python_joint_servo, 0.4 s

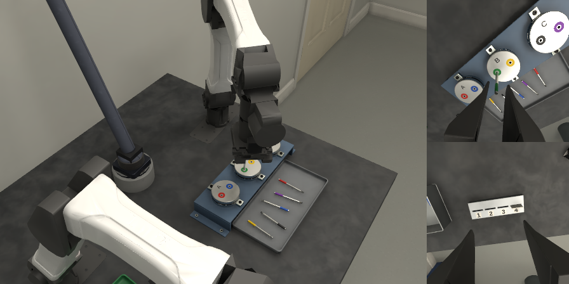R joints 0 28 71 84 89 0, 399 -294 118, -4 2 -100, 0 100 2, 75. L joints 45 5 101 75 89 -10, 243 127 118, 0 -1 -100, 81 58 -1, 26. Camera 529 -473 780, -38 61 -69, 85 53 0
right.servo_j([0.005, 0.483, 1.246, 1.458, 1.546, 0.008])
right.gripper.move(0.075)
left.servo_j([0.781, 0.080, 1.754, 1.301, 1.561, -0.171])
left.gripper.move(0.026)

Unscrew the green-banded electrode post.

left.servo_j([0.887, 0.030, 1.816, 1.302, 1.562, -0.900])
